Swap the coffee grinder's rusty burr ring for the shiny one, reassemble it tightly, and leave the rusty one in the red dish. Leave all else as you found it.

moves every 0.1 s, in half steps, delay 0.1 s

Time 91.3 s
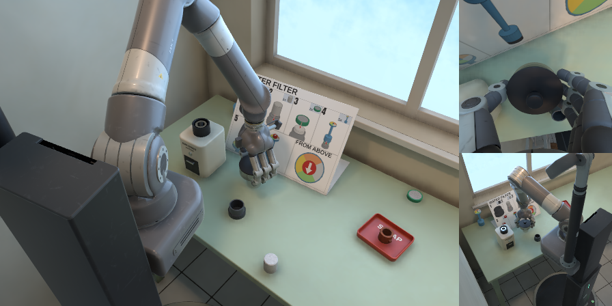C542 R513731479500600500550500413093t500439676i530549678m500555678r470549678e465577462

Ri500495500r500495500
Ri500499500r500495500
Rt500508500i500498500m500497500r500498500
Rt500521499i500492499m500490500r500492499
Rt500534496i500485498m500484499r500486498
Rt500535495i500483497m500482499r500483497
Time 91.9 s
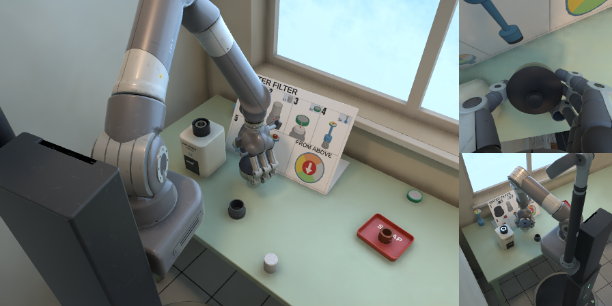C542 R513731479500600500550500413090t500441676i530546678m500554678r470545678e465577462

Ri500481497m500480498r500482497
R500498500r500481497
R500496500
R500490500
R500482500
R500472500
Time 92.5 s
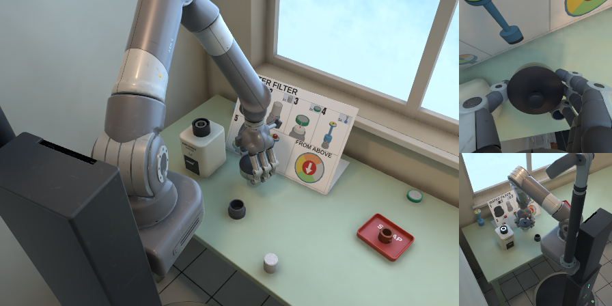C542 R513729479500600500550500413088t500442676i530545678m500554678r470545678e465576462

R500464500
R500460500
R499462498
R500476500
hold
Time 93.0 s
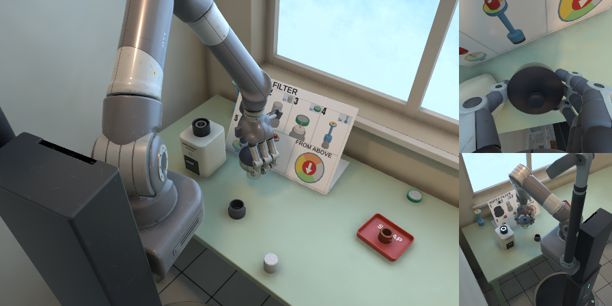C542 R513720479500600501550500413088t500442676i530545678m500554678r470545678e461570458

hold
hold
R500478500
R500452500
R499422498
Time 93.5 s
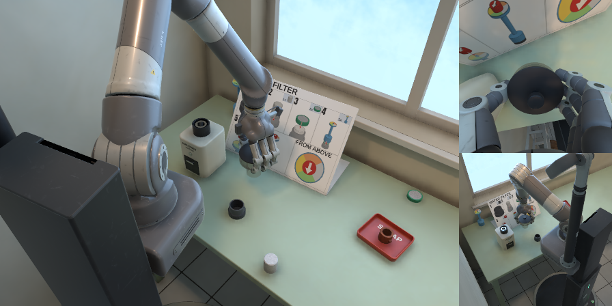C542 R513716479500600500550500413088t500442676i530545678m500554678r470545678e460568457

R497400499498498501500
R492388506498486501500
R481388512500468500500
R464406522500440500500
R448432531498416501500e480462450
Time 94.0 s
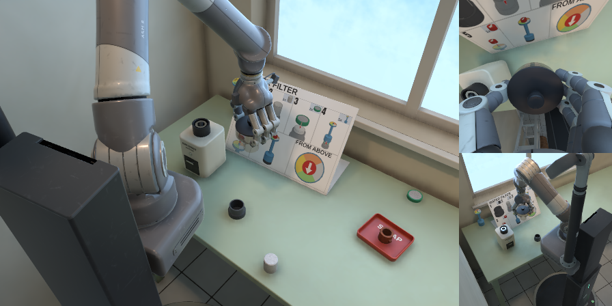C542 R510688481500600501565501424088t500442676i530545678m500554678r470545678e451553442

R440460539497406499500
R441482541500404500500
R442492536500404500500
R443496535498404501500
R440498537499404503500
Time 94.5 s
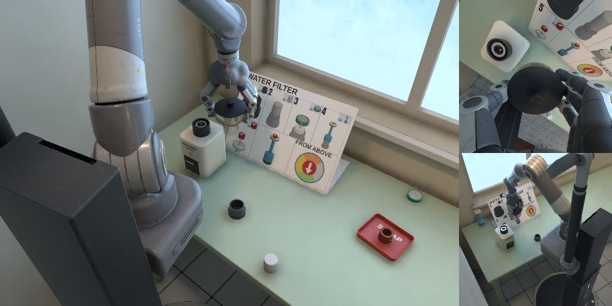C542 R494680491501600500600499505088t500442676i530545678m500554678r470545678e448545433

R440500537501406502500
R442500536501406502500
R442498536501406502500
R446498532500412500500
R452498530500420500500
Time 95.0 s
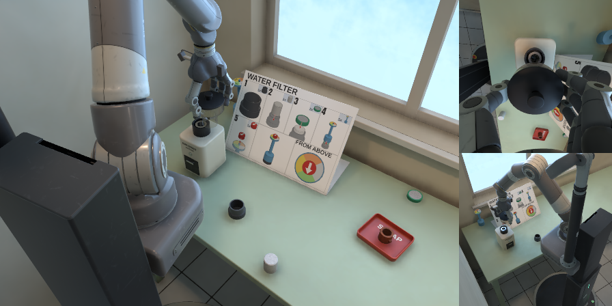C542 R477680502500600500556500583088t500442676i530545678m500554678r470545678e450546433

R463500520501440502500
R478500514501462502500
R490500507500482500500
hold
hold
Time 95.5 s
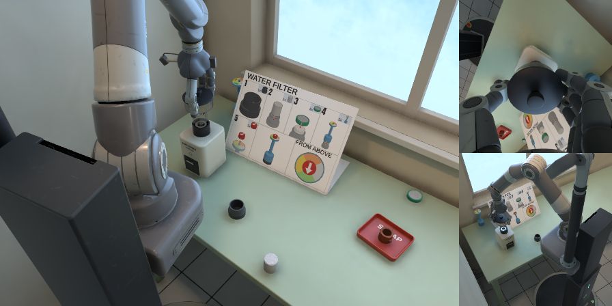C542 R470680506500600499517501599088t500442676i530545678m500554678r470545678e451546434

R502498499
R502500499
R503510501
R502522504
R502524504
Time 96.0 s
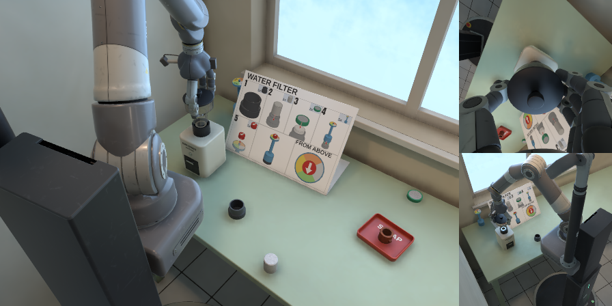C542 R470682506500600500518500598088t500442676i530545678m500554678r470545678e451547435

R500518500
R499508498
hold
hold
R500506500
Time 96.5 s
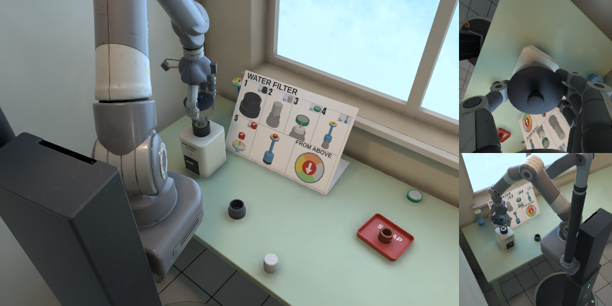C542 R470685506500600500518500598088t500442676i530545678m500554678r470545678e451549437

R500512500
R502510499
hold
R500502500
hold
Rt500525498i500485498m500485499r500486498
Rt500509500i500495500m500495500r500495500
